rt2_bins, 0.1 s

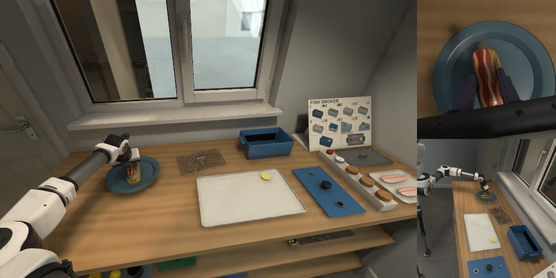R 812 403 70, 46 21 -86, 41 -91 0, 35. Base. Camera 258 4 605, 83 4 -56, 5 -100 0

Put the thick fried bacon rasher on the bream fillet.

0 128 128 128 128 128 128 144 128 128 128
